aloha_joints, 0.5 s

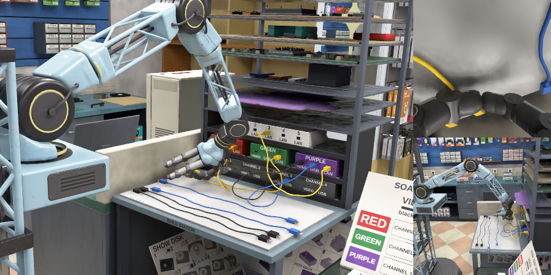R joints -3 59 2 85 -133 -48 -11, 790 215 28, -7 57 -82, -92 28 27, 0, tips 0 -11 160, 30 121 160, 0 7 162, -30 119 162. Torso joints 630. Base. Camera -443 -998 579, 71 67 -23, 69 -72 3
[-0.047, 1.038, 0.041, 1.491, -2.318, -0.843, -0.194, 0.00, 0.000, -0.011, 0.160, 0.030, 0.121, 0.160, 0.000, 0.007, 0.162, -0.030, 0.119, 0.162, 0.630, 0.000, 0.000, 0.000]

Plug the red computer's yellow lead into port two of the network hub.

[-0.036, 1.043, 0.042, 1.504, -2.314, -0.839, -0.213, 0.14, 0.000, -0.024, 0.158, 0.030, 0.124, 0.157, 0.000, 0.023, 0.161, -0.030, 0.124, 0.158, 0.630, 0.000, 0.000, 0.000]
